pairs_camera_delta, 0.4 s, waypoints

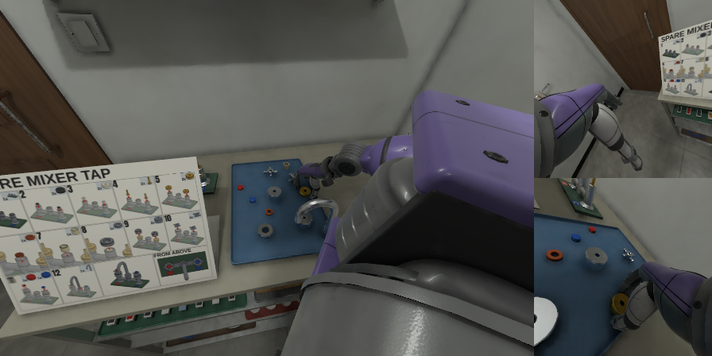R 136 45 637, 0 73 68, -63 -53 57, 48, tips 15 15 124, 24 79 125, 6 79 125, -10 40 66. L -423 236 -16, 0 73 68, 86 34 -37, 96, tips 15 12 123, 21 -106 124, 4 -106 125, -13 -107 122. Base. Head -60 43. Camera 483, 0 -74 -68

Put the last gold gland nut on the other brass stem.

R: position x=+0 y=+0 z=+0 grip=-10 thumb thumb_x=+0 thumb_y=+5 thumb_z=+0 index index_x=+0 index_y=-5 index_z=+0 middle middle_x=+0 middle_y=-5 middle_z=+0 ring ring_x=+0 ring_y=+0 ring_z=+0 | L: position x=+0 y=+0 z=+0 | head pan=+0.1 tilt=+0.0
